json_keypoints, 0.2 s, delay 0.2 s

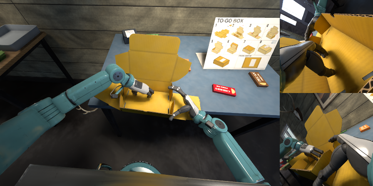R 441 -114 869, 7 99 -13, 97 -4 25, 96, tips 10 -35 107, 21 118 116, 10 124 114. L 506 16 818, 28 -6 -96, 9 100 -4, 57, tips 13 -9 124, 21 -80 126, 4 -82 125. Base. Head 4 54. Camera 148 5 1326, 59 4 -81, 7 -100 0
{"right": {"points": [432.2, -232.2, 883.8, 384.9, -111.1, 854.4, 497.3, -115.9, 883.0], "thumb": [9.8, -34.8, 107.4], "index": [21.1, 117.8, 116.0], "middle": [9.6, 124.0, 113.6]}, "left": {"points": [472.4, 22.7, 933.2, 509.1, 54.2, 816.8, 502.6, -22.8, 819.6], "thumb": [12.8, -8.8, 124.3], "index": [20.6, -80.5, 125.5], "middle": [4.2, -81.6, 125.3]}, "base": [0.0, 0.0, 0.000], "head": [0.070, 0.942]}

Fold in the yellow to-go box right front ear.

{"right": {"points": [433.7, -227.7, 879.3, 386.7, -105.9, 852.6, 499.8, -112.0, 877.5], "thumb": [14.7, -32.1, 110.1], "index": [21.0, 118.0, 116.2], "middle": [4.3, 123.0, 113.9]}, "left": {"points": [475.0, 26.1, 917.6, 509.7, 49.5, 800.9, 504.3, -12.5, 803.5], "thumb": [14.7, -14.5, 124.1], "index": [20.5, -79.7, 125.5], "middle": [4.2, -80.6, 125.3]}, "base": [-0.1, 0.0, 0.000], "head": [0.072, 0.942]}
